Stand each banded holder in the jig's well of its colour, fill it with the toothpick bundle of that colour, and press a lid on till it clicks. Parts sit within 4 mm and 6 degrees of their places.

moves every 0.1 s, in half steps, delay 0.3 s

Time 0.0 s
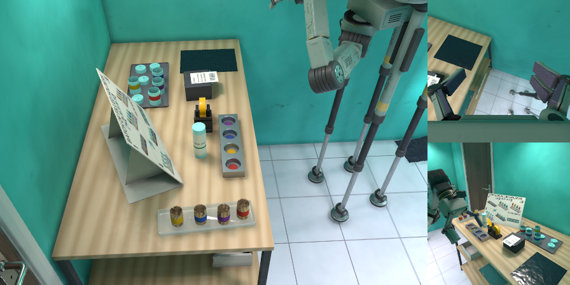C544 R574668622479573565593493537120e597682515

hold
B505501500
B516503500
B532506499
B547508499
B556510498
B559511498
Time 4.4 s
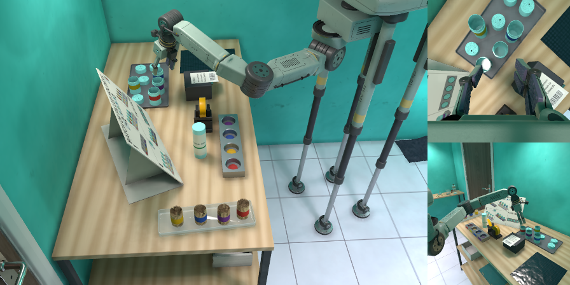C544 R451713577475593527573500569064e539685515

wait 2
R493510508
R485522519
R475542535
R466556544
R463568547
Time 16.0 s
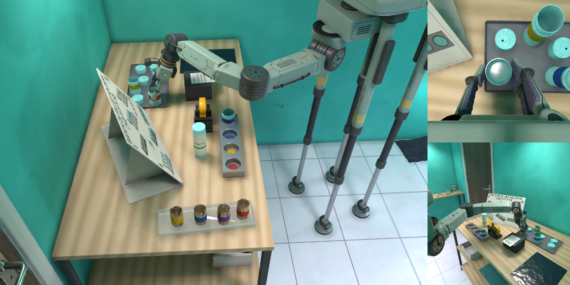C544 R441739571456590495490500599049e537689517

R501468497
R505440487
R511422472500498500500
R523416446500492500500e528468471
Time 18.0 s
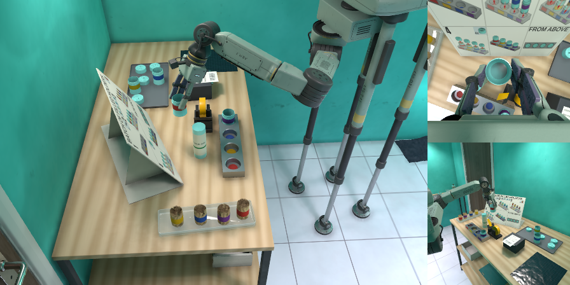C544 R475699508460590482458500591048e579674489

R576486415501486497500
R572498420500484500500
R567510427500484500500
R550528444
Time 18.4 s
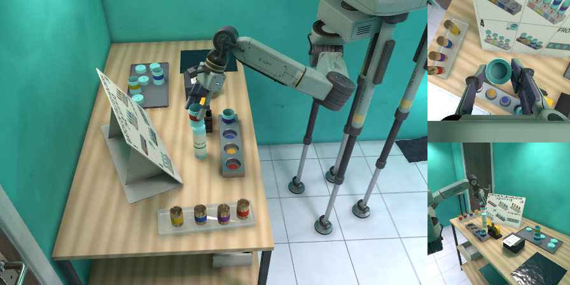C544 R492695487462590478449500586048e595674485

R531538464499496498500
R517550480
R510554488e517538494
R504556496
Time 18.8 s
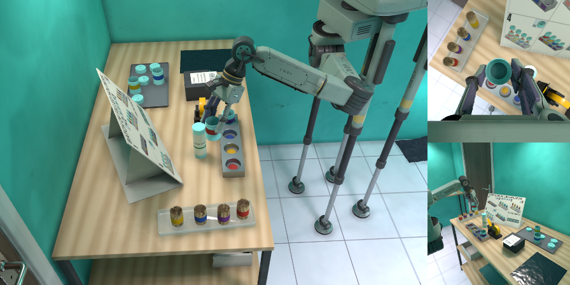C544 R505698474464590475442499581048e609677483

R502556499
R500556500
R500558500
R500556500
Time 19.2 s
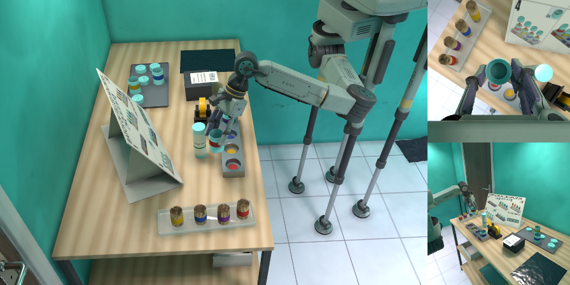C544 R507709472465590474441500581048e613684482

R498556501
R500548500
R500536500
R503520501
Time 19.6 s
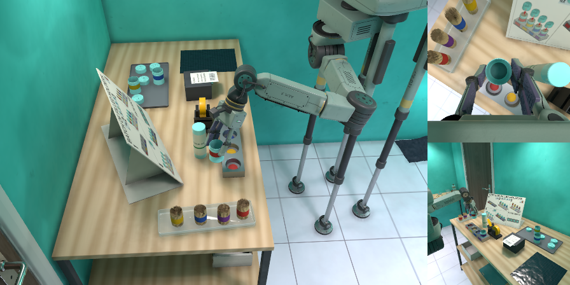C544 R507719472465590474441500581048e615690482

R500506500
R500500500
hold
hold
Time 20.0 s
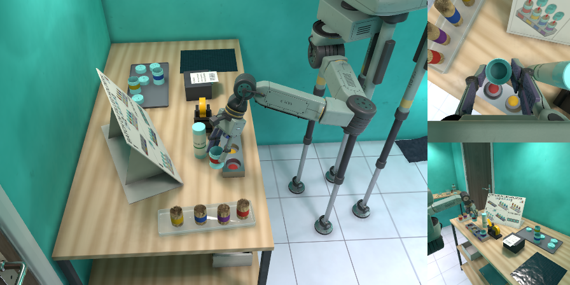C544 R507727472465590474441500581048e616694482

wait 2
R513500503
R527500509
R546502517
R557504521
R554508520
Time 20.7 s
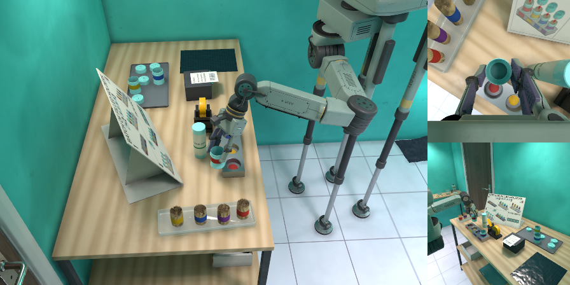C544 R508727473465590474441500581048e616694482

R540512514
R524520508
R509526505
R503530501
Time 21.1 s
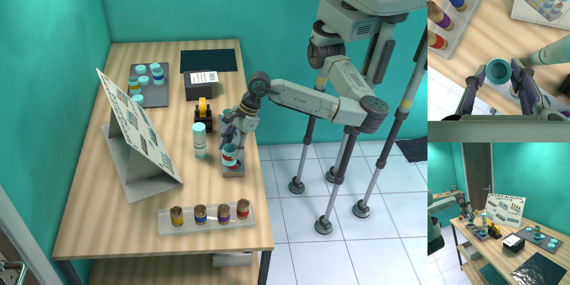C544 R518728477464590474441500581048e626695483

R500530500
R500530500
R500526500
R500516500
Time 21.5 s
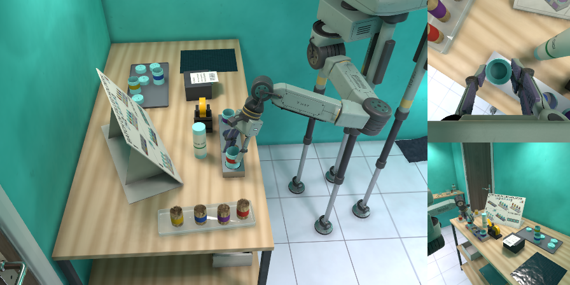C544 R521733478465590474441500581048e629698484

hold
hold
R500500500500500500510
hold
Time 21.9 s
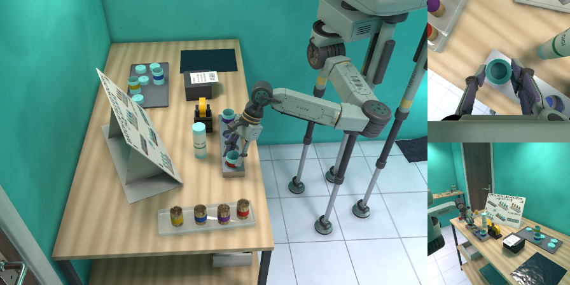C544 R520737478465590474441500581048e630701484

hold
hold
R500498500
R500488500
R500472500
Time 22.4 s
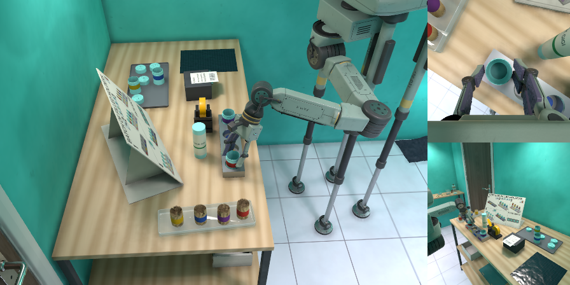C544 R520737478465590474441500581058e630701484

R500442500
R498418501
R496400504
R488396512500500500506
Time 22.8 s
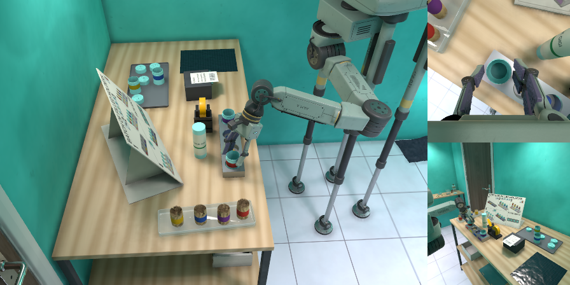C544 R520735478465590474441500581058e630700484

R471410532500504500500e454450496
R451430553500508500500
R433460573500512500500
R430484579500512500500
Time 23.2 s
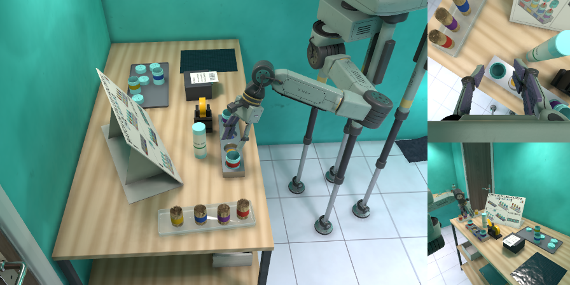C544 R520716479464590474441500581059e627689483

R425496584500514500500
R425500584500514500500
R424500586501514502500
R426500586501512502500
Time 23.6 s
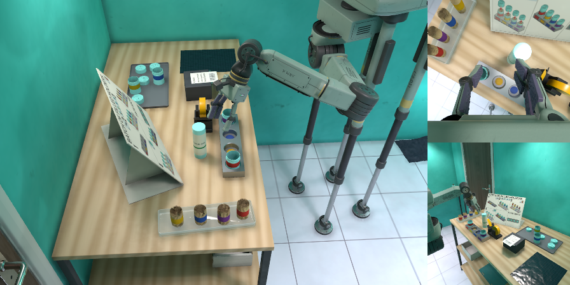C544 R507706492463590477447500585064e612681482

R425500584499514503500
R427502583498514501500
R427504583501514502500e412496530
R424506586501514502500e410498535
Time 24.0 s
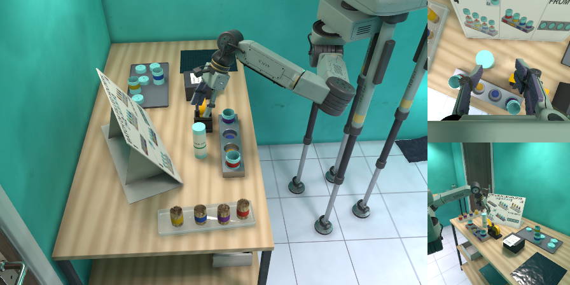C544 R494706507461590480454500589064e594678484

R425508584501512502500e414502538
R425508584500512500500
R425510584500514500500
R426512586499514503500
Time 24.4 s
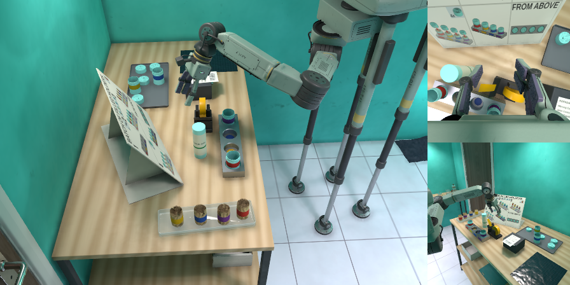C544 R478707523459590484463500593064e576676490

R426514586499514503500
R425516584501514502500
R425518582501514502500
R428518580501514502500
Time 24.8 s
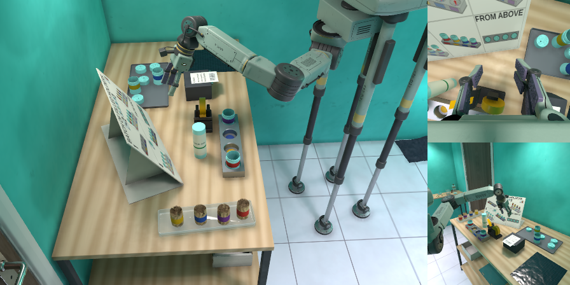C544 R460709542458590488472500596064e558675500

R427520583501514502500
R425520584501514502500
R427522583499514503500
R427520583499512503500
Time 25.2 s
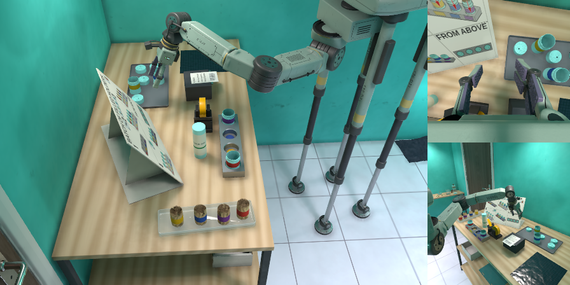C544 R445712559457590492482500598064e543676513

R426522581499512503500
R430522579501512502500
R444530563501512502500
R460534545499508503500
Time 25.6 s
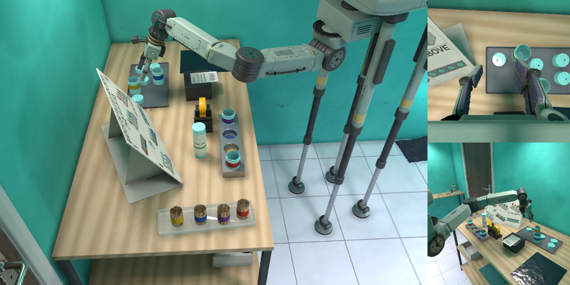C544 R430717576456590496491500600064e531678530

R477536520499504503500
R488530508
R497522499
R499508498501500502500
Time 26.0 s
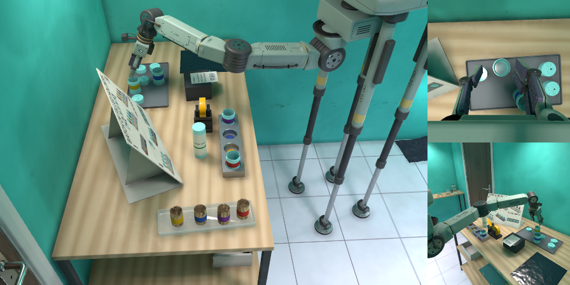C544 R418722589456590499498500600064e523682548

R499500498
hold
hold
R500514500
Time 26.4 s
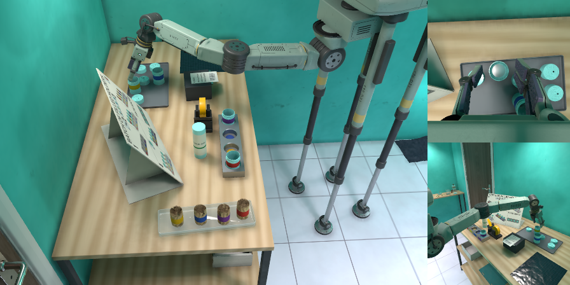C544 R416727590455590499499500600064e523684549

R500528500
R500546500
R500550500
R500544500
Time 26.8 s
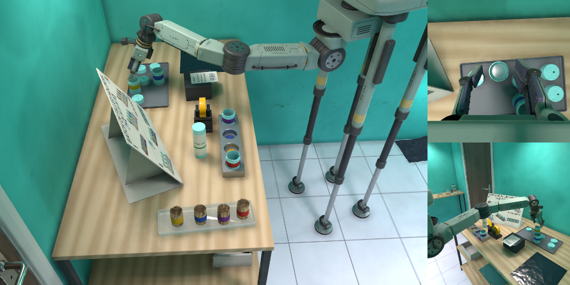C544 R416728590455589499499500600064e523684548

R502530499500500500475
R502516499
R500504500
hold
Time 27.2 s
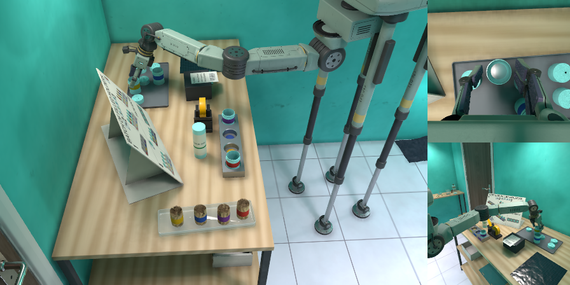C544 R416737591455589499499500600064e522689547

hold
hold
hold
hold
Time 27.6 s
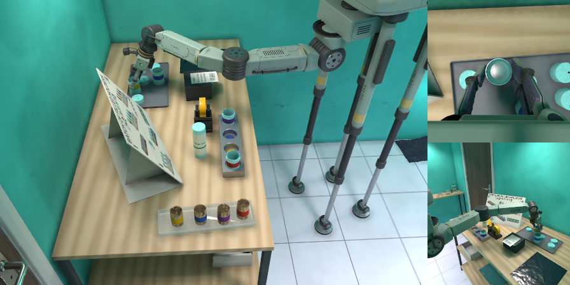C544 R416738591455589500499500600048e522690547

R500486500
R503468496
R510440488
R522422476
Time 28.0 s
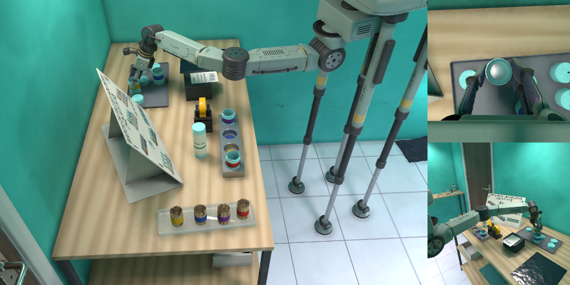C544 R416738591455589500499500600047e522690547

R539418456500494500500
R556430441500488500500e531470427
R565448428499486498500
R570456421501488497500
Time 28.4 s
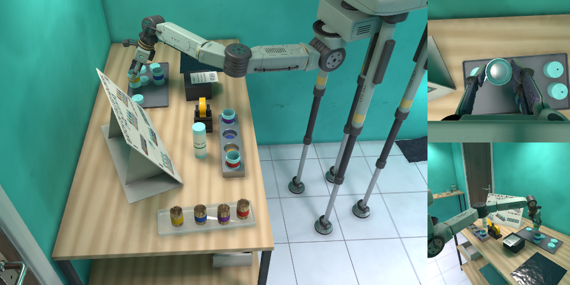C544 R419725587455589499499500600047e524684544

R575462416501488497500
R574464419501486497500
R576464420499486498500
R575464423499488498500
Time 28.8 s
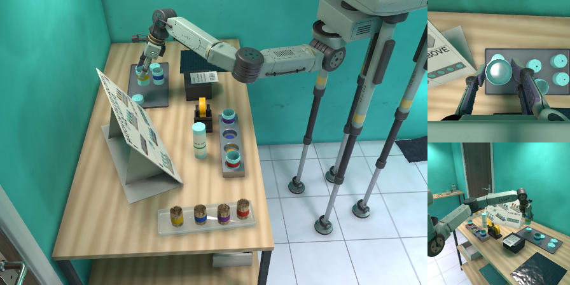C544 R431715575455589496491500600047e532679527

R581466420501486497500
R581470424501486497500
R585472424499486498500
R589472427499488498500
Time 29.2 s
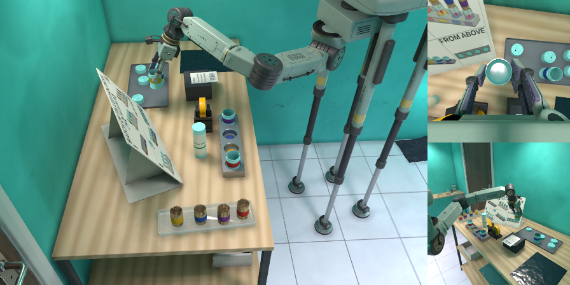C544 R449707557455589491481500598047e545674511

R590474429501486497500e579496448
R590476433501486497500e579500452
R594480433501486497500
R598482436501486497500
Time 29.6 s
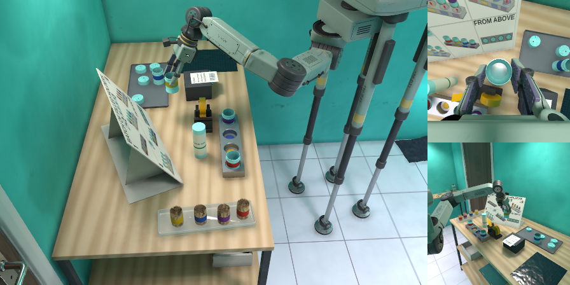C544 R467701542456589487472500596047e561671499

R599484438501486497500
R600486440499488498500
R597486443499488498500
R598490445501486497500
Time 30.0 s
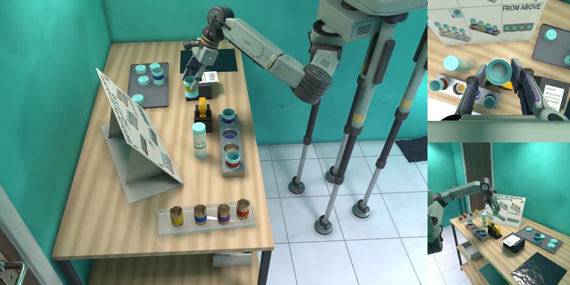C544 R486697530458589483463500593047e579671490

R591500446501486497500
R584512449502486499500e604500493
R563528464e584502499
R542542477e562514498
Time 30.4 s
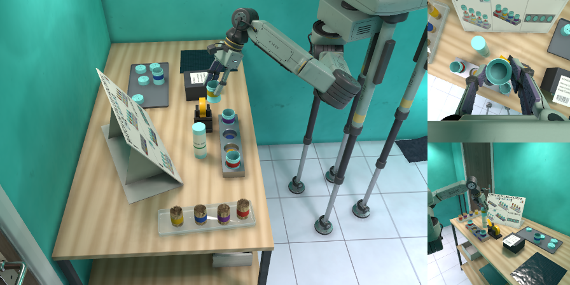C544 R504694520459589480456500590047e599672485

R522552487499498498500e533528495
R512554492
R505554497
R502556499
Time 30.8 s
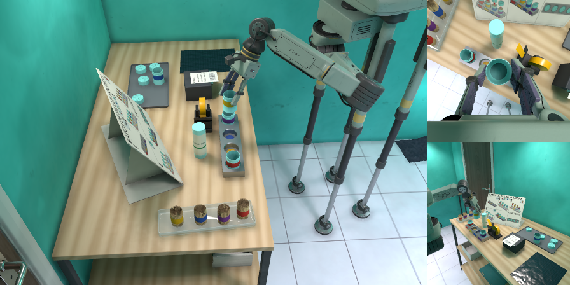C544 R518699513461589478451500587047e616674484

R500558500
R500558500
R500556500
R500554500
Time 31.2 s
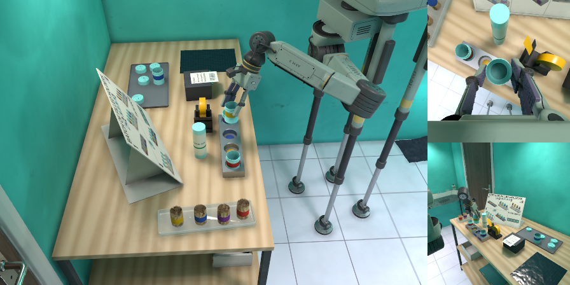C544 R519712512461589477450500586047e619680483

R500548500
R500536500
R503520501
hold
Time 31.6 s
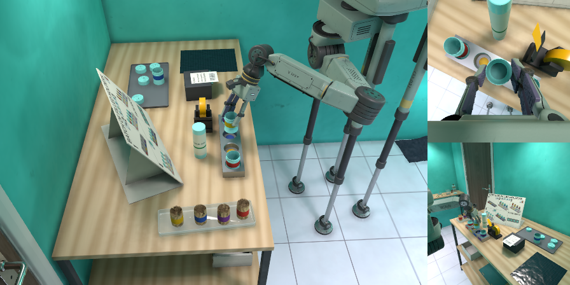C544 R519723511462589477450501587047e620686482

R500500500
hold
hold
hold
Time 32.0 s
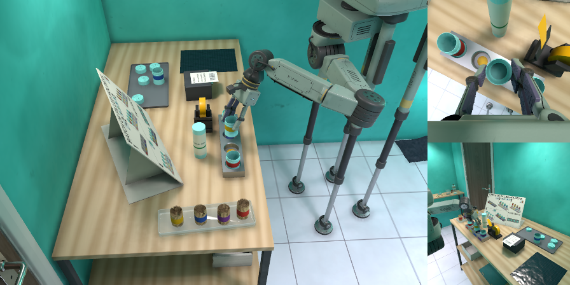C544 R520727512461589477450500587047e621688482

hold
R500500487
R499500471
R498502450
R497504439
R498508443
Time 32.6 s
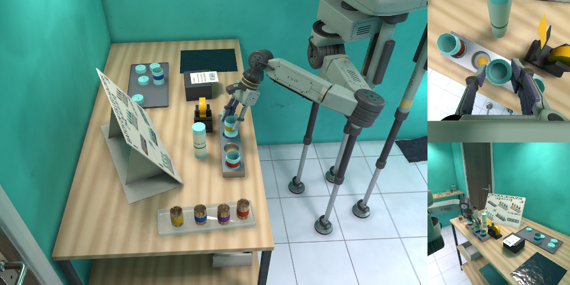C544 R519727511461589477450501587047e621688482

R500512455
R500518473
R499524489
R499528498
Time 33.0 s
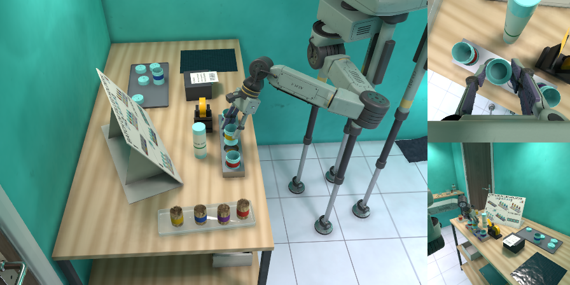C544 R519728501462590477450500587047e626691483

R500530500
R501530502
R498532501
R500516500
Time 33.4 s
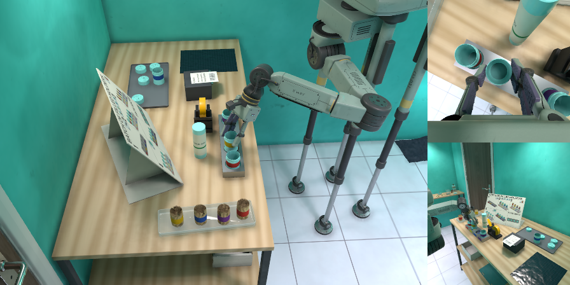C544 R519732496461589477450500587047e627694483

hold
hold
R500502500502500499510
hold
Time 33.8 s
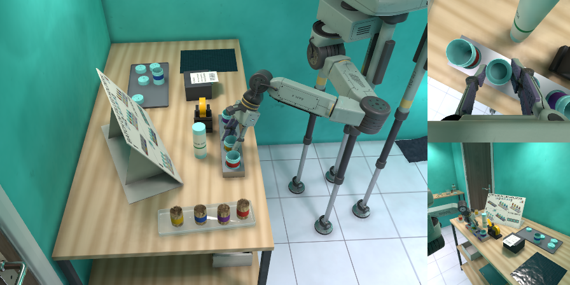C544 R519737496461589477450500587047e628696483

R500500500
hold
R500496500
R500486500
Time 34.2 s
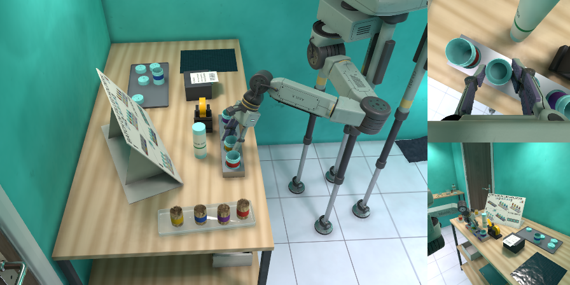C544 R519738496461590478450500587053e628697483

R500468500
R500440500
R498414501
R492394506
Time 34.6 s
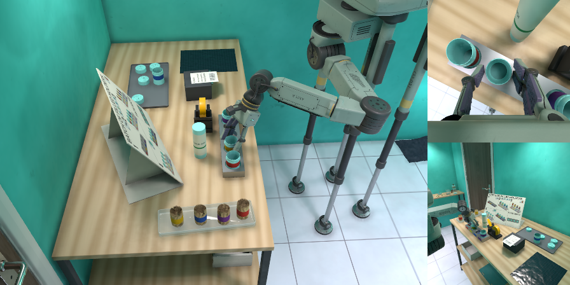C544 R519737497461590478450500587058e628696483

R484392517500502500506
R465410537500506500500
R444438559500512500500e420460500
R428466576500514500500
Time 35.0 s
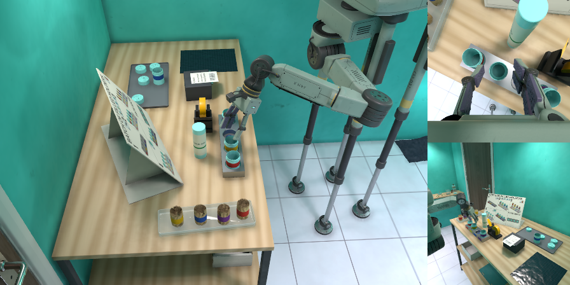C544 R519721497461589478450500587058e626687483

R422488586500516500500
R421498588500516500500
R422500586500516500500
R423502587500514500500
